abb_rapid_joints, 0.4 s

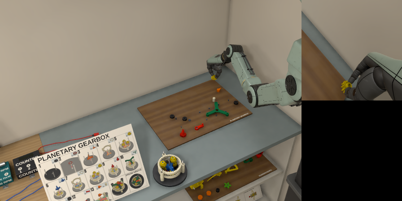R joints 9 41 59 15 -62 -33, 840 -58 98, 10 -10 -99, 94 34 6, 3, tips 20 41 148, 21 73 149, 8 53 81, -13 50 71. Torso joints 668. Base. Camera -620 694 1271, 75 -18 -64, -30 -95 -8
MoveAbsJ [8.6,40.6,59.4,14.6,-61.5,-33.2], vmax, fine, tool0;
g_MoveTo 2.6;
Set_thumb [19.6,41.4,147.9];
Set_index [21.4,73.3,149.4];
Set_middle [8.5,53.0,80.8];
Set_ring [-13.2,49.9,71.1];
Set_torso [667.6];
Set_base [0.0,0.0,0.0];

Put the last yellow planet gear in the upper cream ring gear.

MoveAbsJ [5.7,31.6,81.1,16.3,-75.5,-34.2], vmax, fine, tool0;
g_MoveTo 0.0;
Set_thumb [20.2,44.7,147.1];
Set_index [21.9,69.8,148.4];
Set_middle [8.4,52.9,81.1];
Set_ring [-13.2,50.0,71.1];
Set_base [0.1,0.0,0.0];
